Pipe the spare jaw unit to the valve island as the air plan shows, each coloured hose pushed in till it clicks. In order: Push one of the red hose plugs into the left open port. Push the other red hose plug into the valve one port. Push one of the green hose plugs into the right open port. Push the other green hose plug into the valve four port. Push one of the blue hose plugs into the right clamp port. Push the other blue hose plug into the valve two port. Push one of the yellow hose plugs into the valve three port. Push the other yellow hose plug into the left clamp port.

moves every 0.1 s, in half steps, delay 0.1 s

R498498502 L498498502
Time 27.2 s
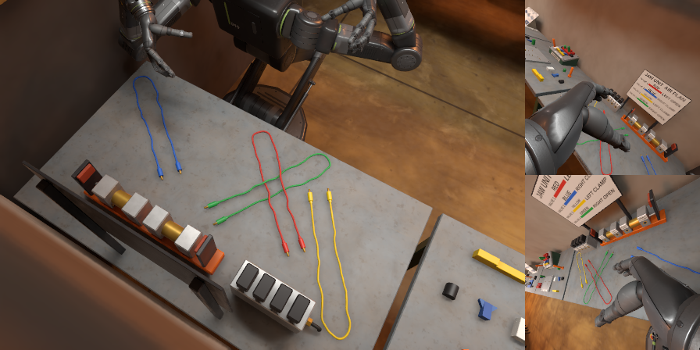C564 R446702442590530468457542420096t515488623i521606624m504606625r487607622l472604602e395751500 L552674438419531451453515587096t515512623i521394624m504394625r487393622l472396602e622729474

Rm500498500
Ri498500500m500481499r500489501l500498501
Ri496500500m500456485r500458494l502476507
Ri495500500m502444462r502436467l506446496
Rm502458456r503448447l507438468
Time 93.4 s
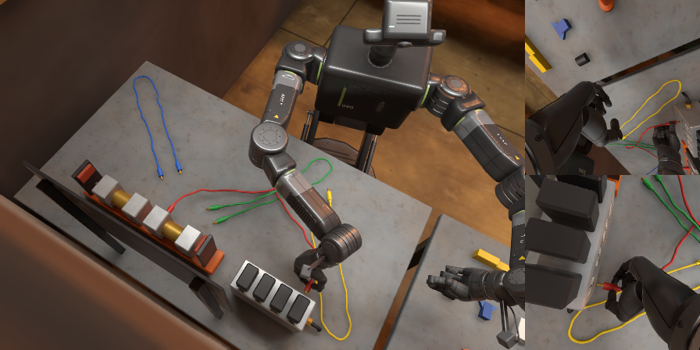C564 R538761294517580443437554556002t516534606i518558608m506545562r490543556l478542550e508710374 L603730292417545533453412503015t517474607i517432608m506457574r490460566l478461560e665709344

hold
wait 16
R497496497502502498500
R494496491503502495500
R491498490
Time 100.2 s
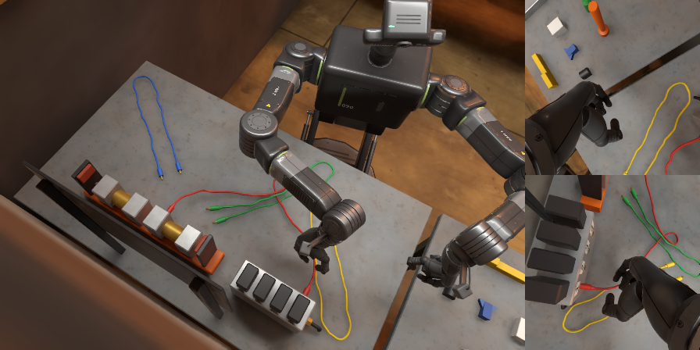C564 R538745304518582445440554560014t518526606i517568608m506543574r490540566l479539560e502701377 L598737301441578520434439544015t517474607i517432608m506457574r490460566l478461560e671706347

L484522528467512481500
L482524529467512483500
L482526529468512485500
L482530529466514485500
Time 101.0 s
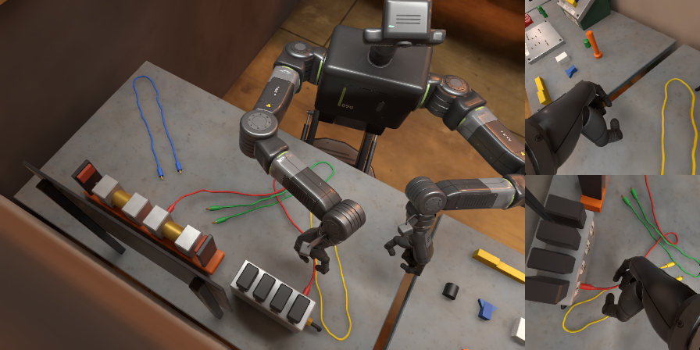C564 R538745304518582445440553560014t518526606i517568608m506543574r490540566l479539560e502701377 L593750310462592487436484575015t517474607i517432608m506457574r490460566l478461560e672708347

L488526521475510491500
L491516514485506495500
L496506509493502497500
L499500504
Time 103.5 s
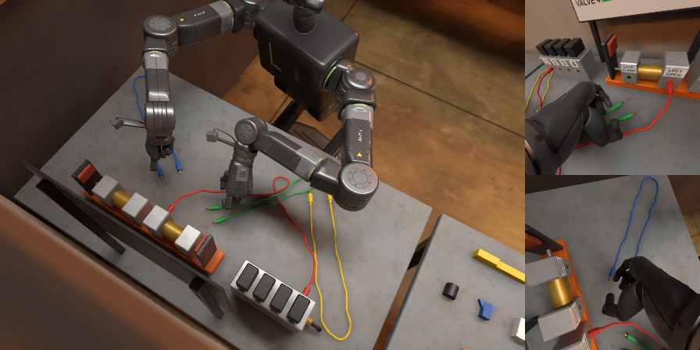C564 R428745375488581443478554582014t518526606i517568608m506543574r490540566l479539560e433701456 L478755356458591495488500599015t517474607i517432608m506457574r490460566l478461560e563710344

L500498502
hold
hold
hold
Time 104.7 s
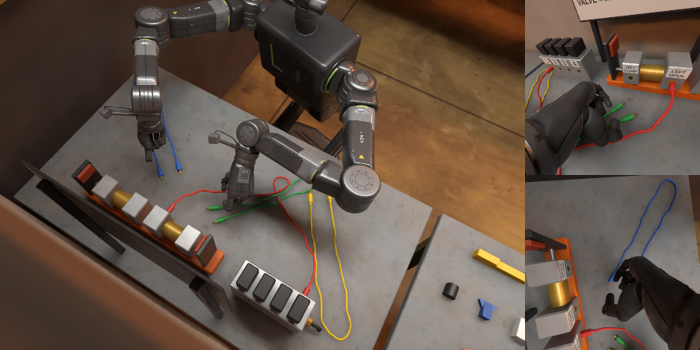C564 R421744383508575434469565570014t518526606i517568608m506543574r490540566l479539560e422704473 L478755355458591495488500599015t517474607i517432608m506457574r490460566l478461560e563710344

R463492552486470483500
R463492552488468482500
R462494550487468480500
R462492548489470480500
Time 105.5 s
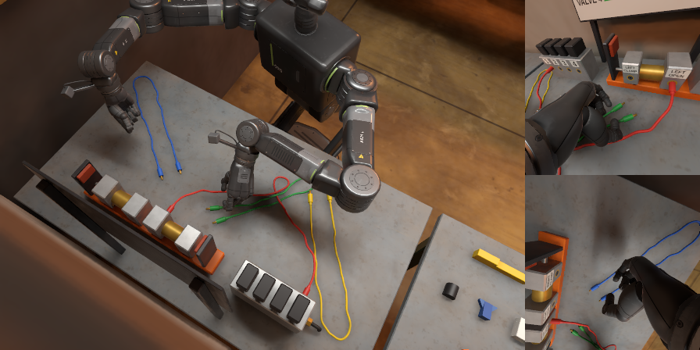C564 R407741403555555437466583543014t518526606i517568608m506543574r490540566l479539560e415713494 L478755356458591495488500599015t517474607i517432608m506457574r490460566l478461560e563710344

R474494537494476483500
R480496527497482486500
R491496514499490494500
hold
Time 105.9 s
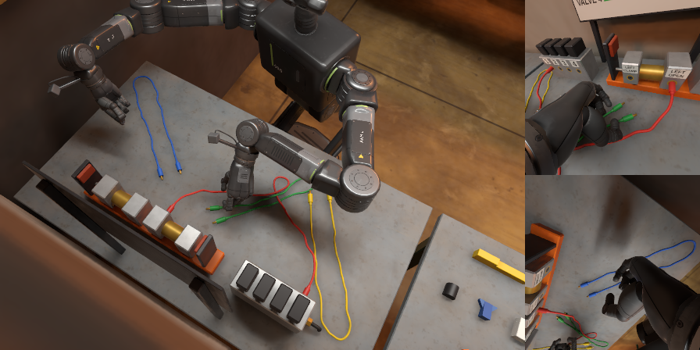C564 R403740409568547444469588536014t518526606i517568608m506543574r490540566l479539560e415714494 L477755356458591495488500599015t517474607i517432608m506457574r490460566l478461560e563710344

hold
R502496502500500500500
hold
hold
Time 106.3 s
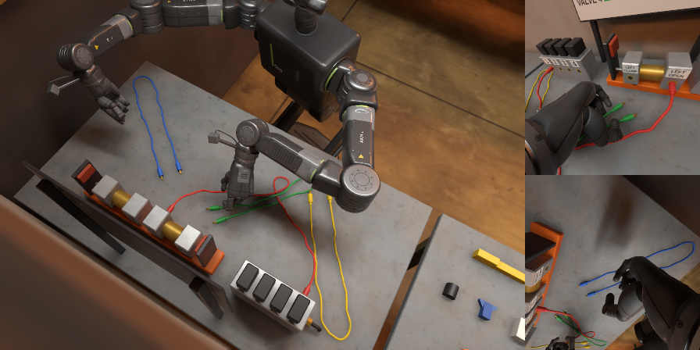C564 R403740409568547444469588536014t518526606i517568608m506543574r490540566l479539560e415714494 L477755356458591495488500599015t517474607i517432608m506457574r490460566l478461560e563710344

R502498500
L500500500t500497500i500503500
L491514498t501497499i501503499
L481530496t501490497i502510496m500500498r500500498l501500498
L472540496t500500499i500502499m500499500r500500501l501500500
L472542496t500494498i501507498m500500499r500500499l500500499
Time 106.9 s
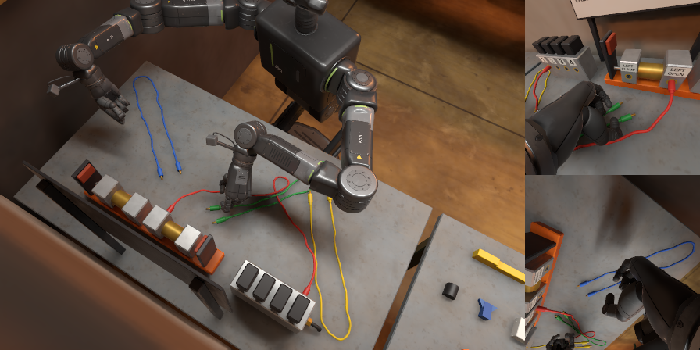C564 R403740409568547444469588536014t518526606i517568608m506543574r490540566l479539560e415714494 L475759355458591495488500599006t518468605i518438606m506457573r490460565l479461559e560713344

L472542496t500504502i499497502m500500502r500500501l500500501
L474540496t500502501m500500501
L479538497
L483536498
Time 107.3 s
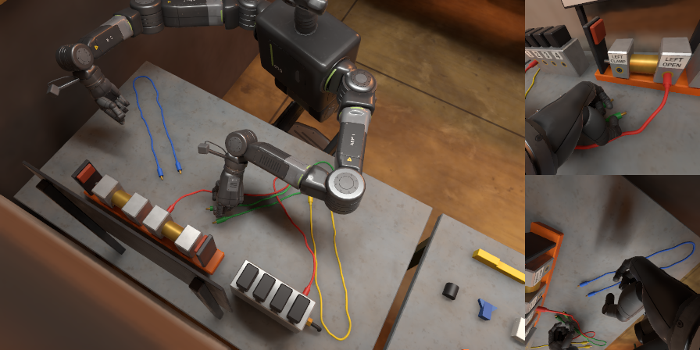C564 R403740409568547444469588536014t518526606i517568608m506543574r490540566l479539560e415714494 L469768354458591495488500599008t518470606i518436607m506457574r490460566l479461559e555717345

L489532498
L496526499
L502516500
hold
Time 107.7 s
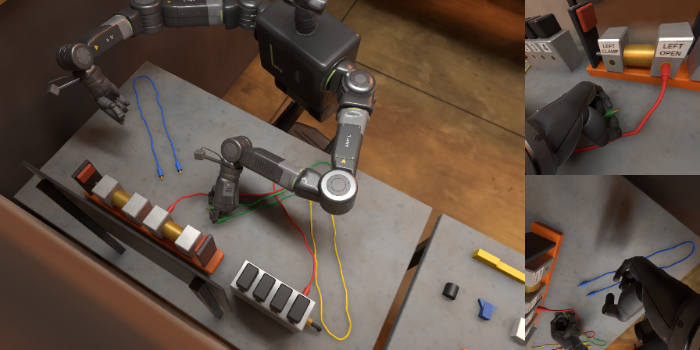C564 R403740409568547444469588536014t518526606i517568608m506543574r490540566l479539560e415714494 L466774353458590495488500599009t517471606i518436608m506457572r490460566l479461559e553720346

Lt500500501m500500503
Lt500498500i500503500
Lt500495500i501505500m500500502
Lt500495500
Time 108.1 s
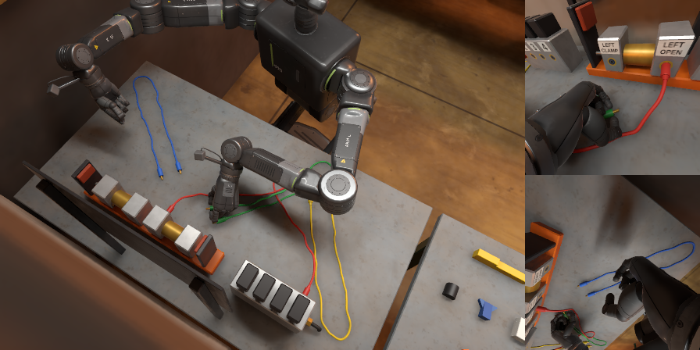C564 R403740409568547444469588536014t518526606i517568608m506543574r490540566l479539560e415714494 L466774353458591495488500599007t518469606i518438608m506457572r490460566l479461559e553720346

Li501505500
Li499500500
Lt500498498i500504498
Lt501488493i502513492m500499500r500499498l500500498
Lt503480487i505521486m500500498r500500497
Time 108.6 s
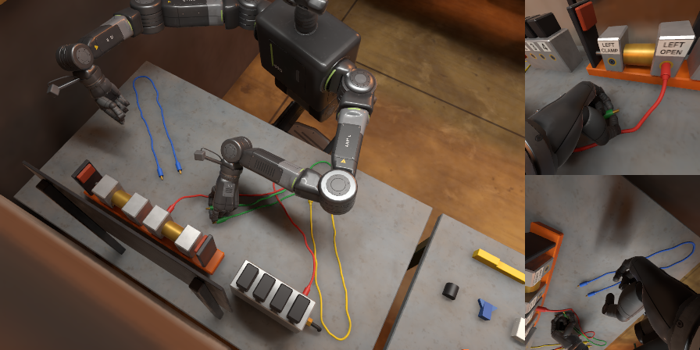C564 R403740409568547444469588536014t518526606i517568608m506543574r490540566l479539560e415714494 L466774353458591495488500599002t518466606i518440608m506457572r490460566l479461559e553720346

L502504502t503477486i505522485m500500497l501500497
L492498500i505522485m500500497r500500497
L481492498m500500497r500500497l501499498
L467492497t503477485i505523484m500500497l501499498
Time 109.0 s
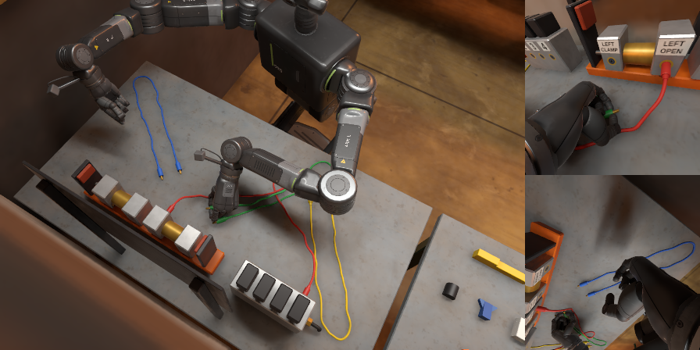C564 R403740409568547444469588536014t518526606i517568608m506543574r490540566l479539560e415714494 L465774353458591495488500599001t518465606i518442608m507457568r490460562l479461556e552720346

L456494498t502480488i504520487m500500497r500500497l500500498
L458498497t502484491i504517490m500500497l500500498
L467502497t501487492i503514491
L483502498t501492496i502509494m500500501r500500501l500500501
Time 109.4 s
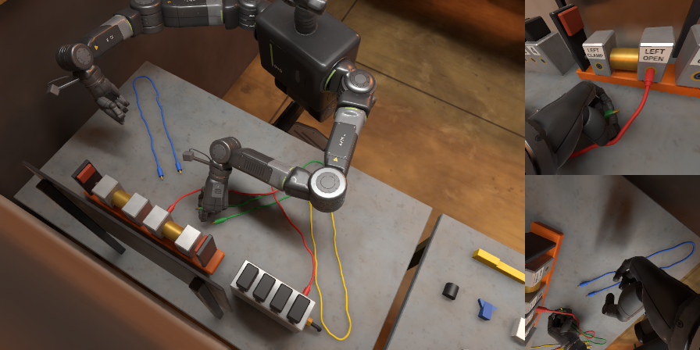C564 R403740409568547444469588536014t518526606i517568608m506543574r490540566l479539560e415714494 L457774353458591495488500599001t518465606i518442608m507457564r490460559l479460554e545720348

Lt500503499i500497498m500500506r500500503l500500503
Lt499509500i499489499m500500509r500501504l500501503
Lt499509500i498487500m500500508r500501503
Lt499510502r500500502l500500502
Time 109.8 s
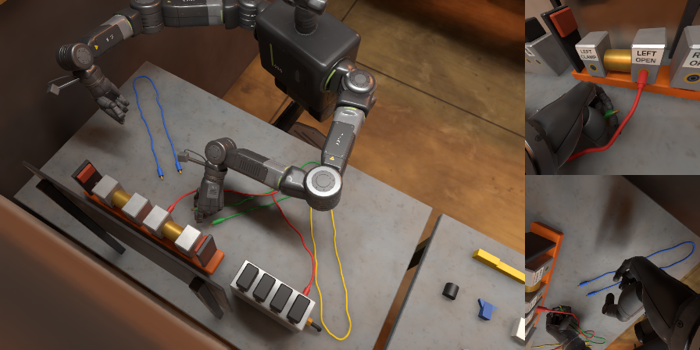C564 R403740409568547444469588536014t518526606i517568608m506543574r490540566l479539560e415714494 L455774352458591495488500599009t518471606i518436607m507457571r490461562l478461556e544720348

Lt499504501i499496501r500500502l500500502
Lt500502500m499499503
L502498500i500501500m499499503r500500502l500500502
L502482502r500499501
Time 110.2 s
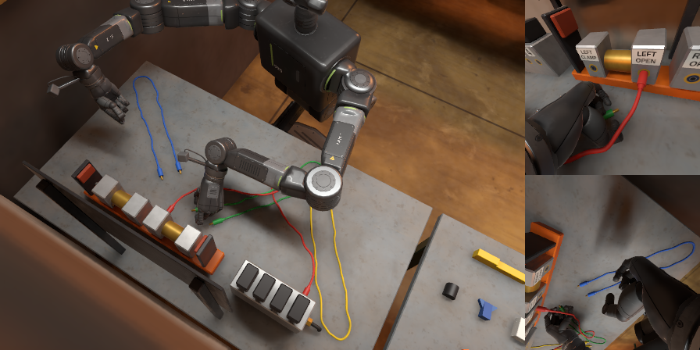C564 R403740409568547444469588536014t518526606i517568608m506543574r490540566l479539560e415714494 L455774352458591495488500599019t517477607i517429608m506457573r490461565l478461558e544720348

L507466503t500498500i500503500l501500501
L523456503t500496499i501504498m500500499l501500500
L540458505t501490497i502509496m501500497r500499498l501500498
L548464505t500499500i500502500m500500499r499500500l500501500
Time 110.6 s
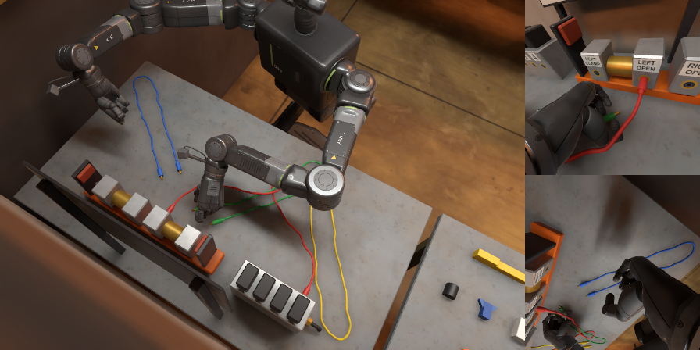C564 R403740409568547444469588536014t518526606i517568608m506543574r490540566l479539560e415714494 L458768353458591495488500599015t517474606i517432607m506456574r491460566l479461559e548717347

L544472504t500497499i500505499m500500498r500500499l500500499
L530484504t500504502i499496502m500500501r500500502l500500501
L513492501t500503501m500500501
L504496501m500500502
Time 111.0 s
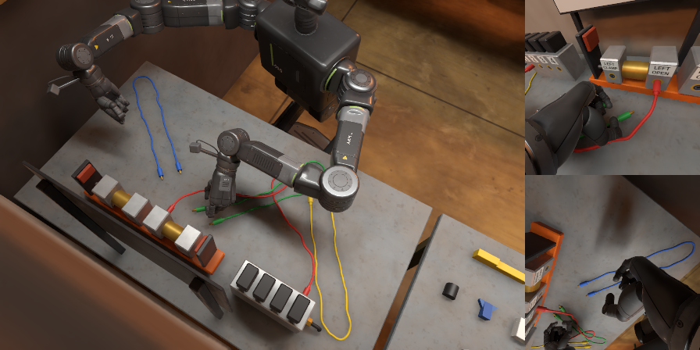C564 R403740409568547444469588536014t518526606i517568608m506543574r490540566l479539560e415714494 L465763353458591495488500599011t517472606i518435607m506456573r490460565l479461559e553715346

hold
hold
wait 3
L504498499
hold
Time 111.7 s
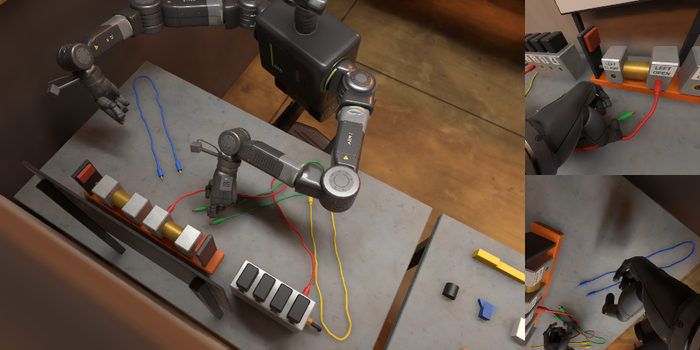C564 R403740409568547444469588536014t518526606i517568608m506543574r490540566l479539560e415714494 L465763353458591495488500599015t517474606i517432607m506456574r490460566l479461559e553715346

hold
hold
L490516500500494500500t500499500
L477534499500488500500t500493498i501506498m500500499r500500498l500500499
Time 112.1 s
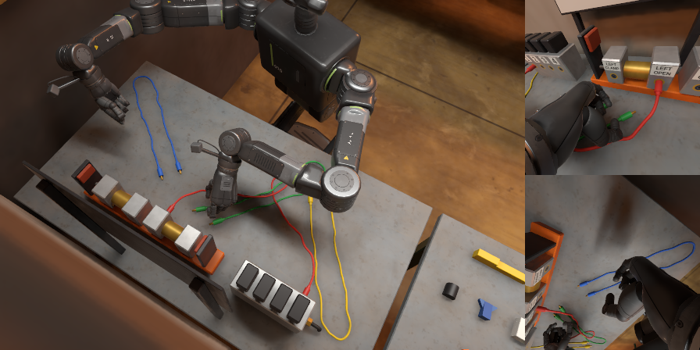C564 R403740409568547444469588536014t518526606i517568608m506543574r490540566l479539560e415714494 L465764353458591495487500599015t517474606i517432607m506456574r490460566l479461559e552715346

L473544500500486498500t500498500i500502500m500501500r499500500l500500501
L478540501498488500500t501495498i501505498m500500499r500500499l500500499
L488534501498492500500t501488495i502511495m500500497r500500498l500500498
L498528500t500501500i500501500m500499500r500500501l501500500
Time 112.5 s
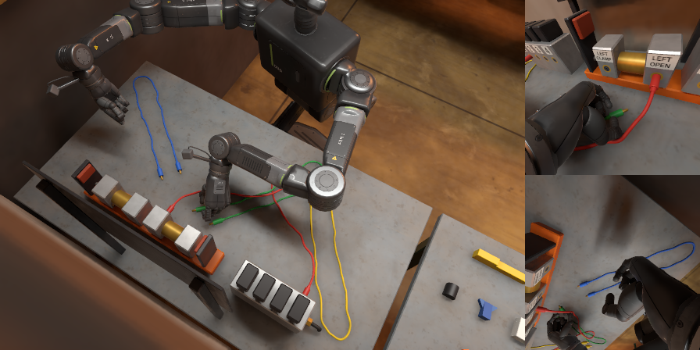C564 R403740409568547444469588536014t518526606i517568608m506543574r490540566l479539560e415714494 L460772353459591491479500598004t518467604i518439605m506457573r490460565l479461559e545720348

L502514500t500496499i500505499m500500499r500500499l500500499
Lt500505503i499495504m500500502r500500502l500500502
Lt499505503m500500502l500500501
L502500502t500500501i500501501r500500501
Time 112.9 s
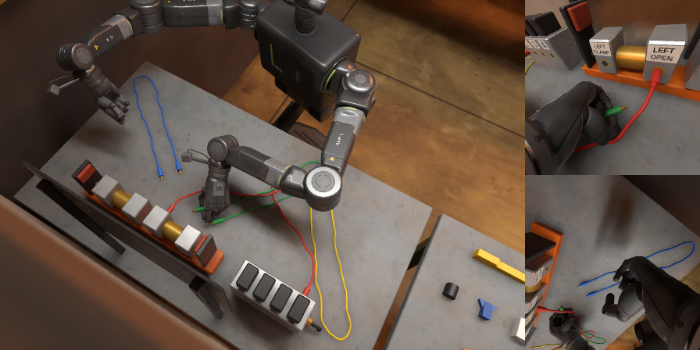C564 R403740409568547444469588536014t518526606i517568608m506543574r490540566l479539560e415714494 L460774353459591490478501598007t518469606i518437607m506457573r490460566l479461559e544721348

Lt500487495i502513494m500500499r500500498l500500498
Lt502478488i504521487m500500497r500500497l501500497
Lt502479488i504519488m500500497r500500497
L502496502i504518489m500500497r500500497l501499497
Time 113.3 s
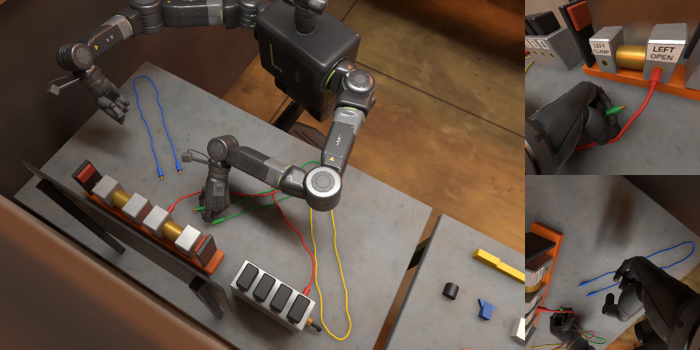C564 R403740409568547444469588536014t518526606i517568608m506543574r490540566l479539560e415714494 L460775353459591490478500598001t518465604i519441606m506457571r490460563l479461557e544721348

L502482502t502482490i503517490m500500497r500500497
L502466502t501486493i502514493m500500497r500500497l500500498
L502454500t501489495i502512495m500500497r500500497l500500498
L502446500t501491496i501510496m500500497l500500498
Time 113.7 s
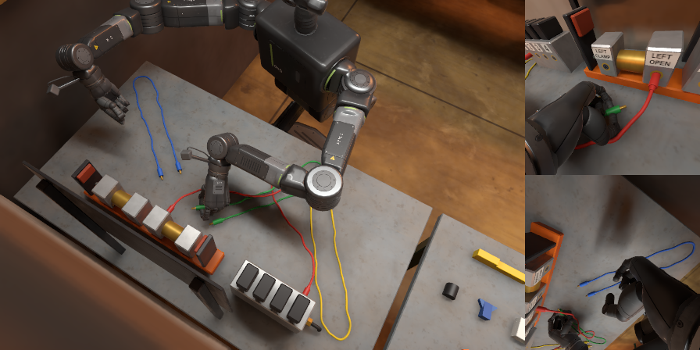C564 R403740409568547444469588536014t518526606i517568608m506543574r490540566l479539560e415714494 L460769353459591490478501598000t517464606i522441607m506457567r490460560l479460554e545719348

L502430500m500500497r500499497l500499498
L502416500m500500497l500499498
L502418502
L502432502i500511494m500499498r499499499l500499499
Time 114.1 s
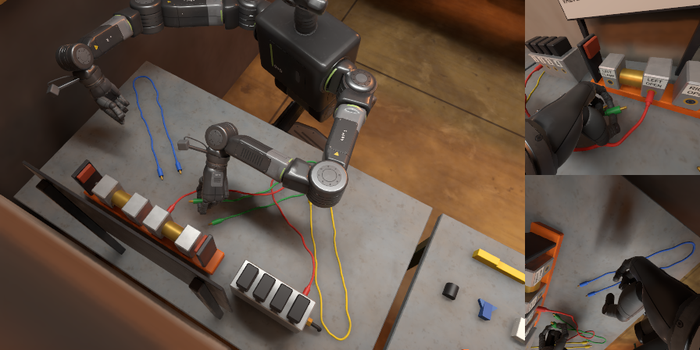C564 R403740409568547444469588536014t518526606i517568608m506543574r490540566l479539560e415714494 L460754353459591490478501598001t518464606i521440608m506456564r490459557l479459552e545711348

L502460500
hold
Lm500499500r500499499
hold
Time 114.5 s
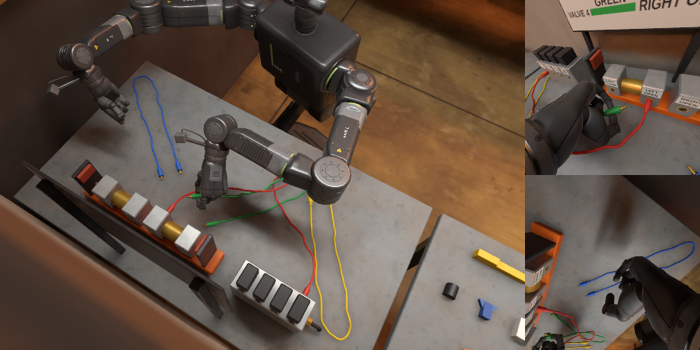C564 R403740409568547444469588536014t518526606i517568608m506543574r490540566l479539560e415714494 L460750353459591491478500598002t518464606i519441608m506455563r490458556l478458551e545709349

L502498502
hold
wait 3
L494498508506492501500
L485498516511484502500e468496513
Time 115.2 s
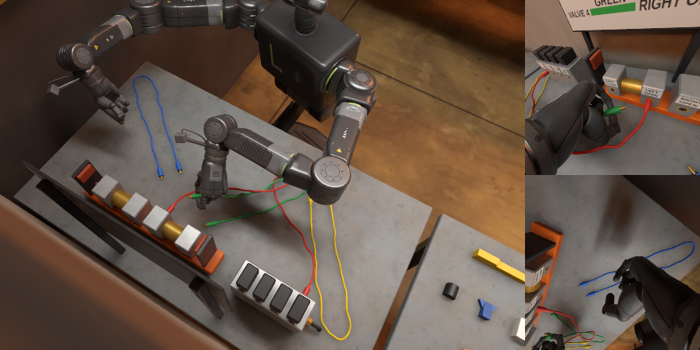C564 R403740409568547444469588536014t518526606i517568608m506543574r490540566l479539560e415714494 L460750353459591491477499597002t518464606i519441608m506455563r490458556l478458551e544709349

L474498522517476502500e455486520
L471498527519472504500e450480526
L468500530520468506500e453478527
L470498529520468508500t501490494r500499499e453478529
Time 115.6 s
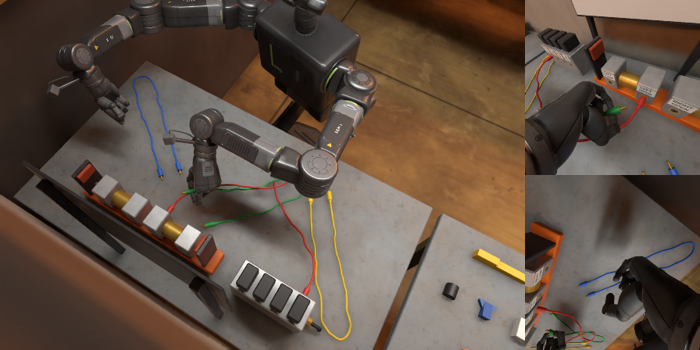C564 R403740409568547444469588536014t518526606i517568608m506543574r490540566l479539560e415714494 L453750359458591494459487590002t518464606i519441608m506455563r490458556l478458551e535705354

L470500529520468508500e456478531
L470498529521468510500e460482530
L470498529519468512500t501490495e461494527
L470500529519468512500
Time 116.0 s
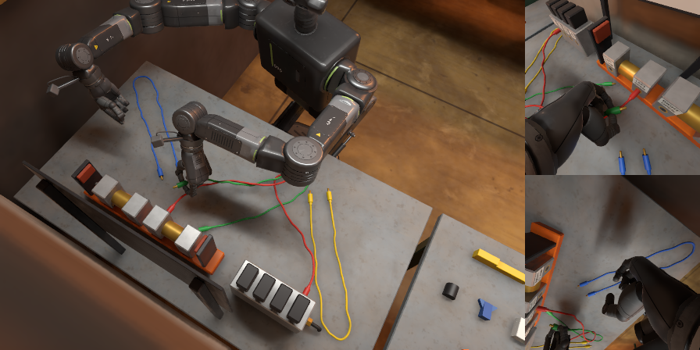C564 R403740409568547444469588536014t518526606i517568608m506543574r490540566l479539560e415714494 L446750365453588497441471576002t517464605i519441608m506455563r490457556l478458551e527702359

L470502529519468512500
L470500529518470514500
L472500529516470515500
L472500529516468517500
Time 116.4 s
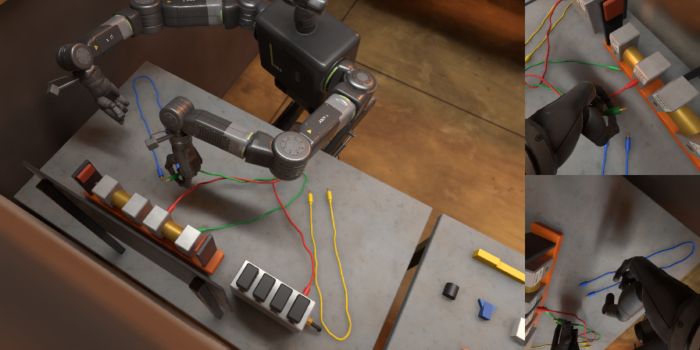C564 R403740409568547444469588536014t518526606i517568608m506543574r490540566l479539560e415714494 L439751371446584496430457557002t516464605i519441608m506455563r490457556l478458551e521705364

L471506525516470517500
L469516515512474516500
L472532494506482509500
L476544475503492503500
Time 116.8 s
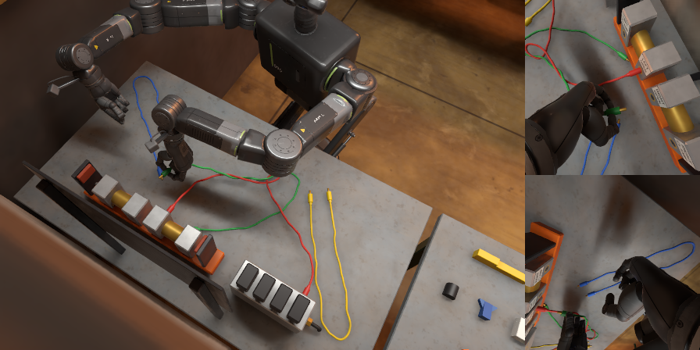C564 R403740409568547444469588536014t518526606i517568608m506543574r490540566l479539560e415714494 L432754373439579492425446539002t516464605i520441608m506455563r490457556l478458551e516708367

L480538466
L484522467500500502500
L491508477t504487493i502514492
L498502490t503490495i501511494
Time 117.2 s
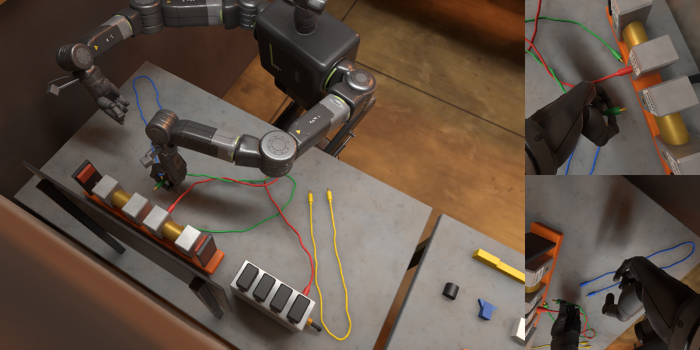C564 R403740409568547444469588536014t518526606i517568608m506543574r490540566l479539560e415714494 L429760367439579492425446538001t516464605i518441607m506455563r490457556l478458551e515712368

hold
Lt503488494i502512494
L502498500t503489495i502511494
hold
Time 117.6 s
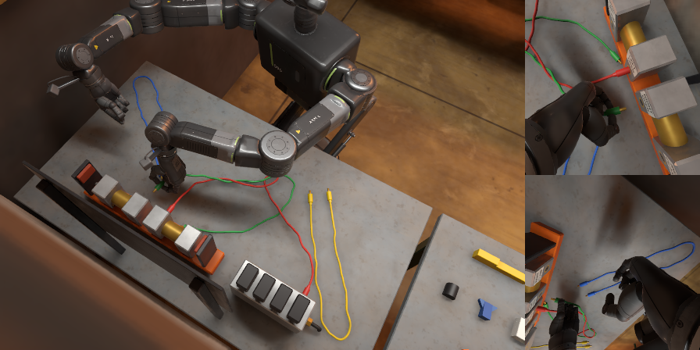C564 R403740409568547444469588536014t518526606i517568608m506543574r490540566l479539560e415714494 L428760367439579492425446538002t516464605i518441607m506455563r490457556l478458551e515712368

hold
hold
hold
Lt503487493i503514493
Lt503489495i502511495
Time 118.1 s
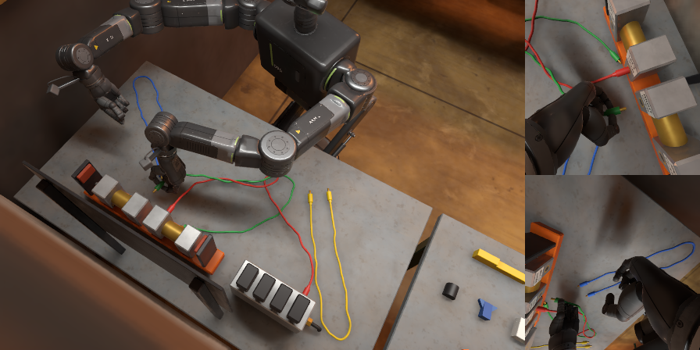C564 R403740409568547444469588536014t518526606i517568608m506543574r490540566l479539560e415714494 L428760367439579492425446538002t516464606i518441607m506455563r490457556l478458551e515712368

hold
Lt503487494i503513493
Lt503488494i503512493
Li501512493
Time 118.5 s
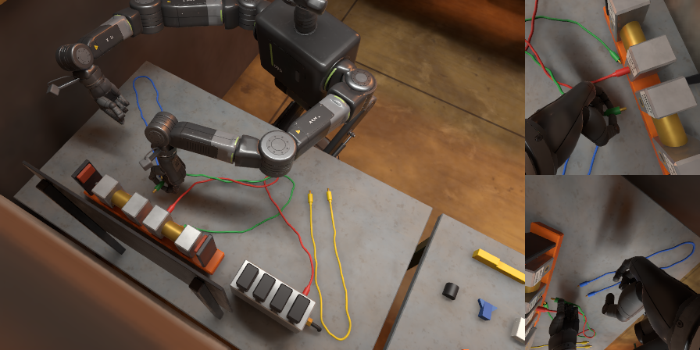C564 R403740409568547444469588536014t518526606i517568608m506543574r490540566l479539560e415714494 L428760367439579492425446538002t516465606i522441608m506455563r490457556l478458551e515712368

Lt503486492i498513492
Lt502488493i498512493m500500499l500500499
Lt503489494i501511494
hold
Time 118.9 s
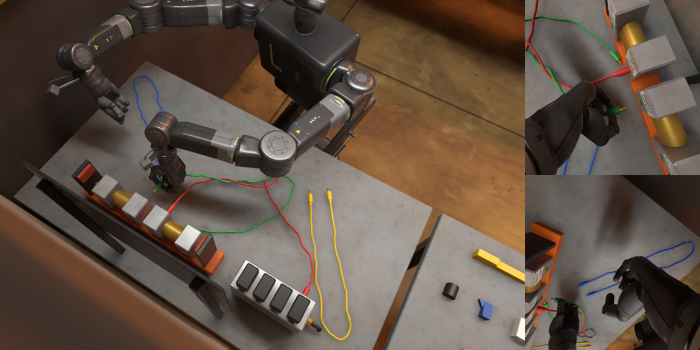C564 R403740409568547444469588536014t518526606i517568608m506543574r490540566l479539560e415714494 L428760367439579492425446538002t516465606i518441607m506455562r490457556l478458551e515712368

Lt503487494i503512494
Lt502488494i502511494m500500501
Lt502487493i501512493
Lt503485492i500514492
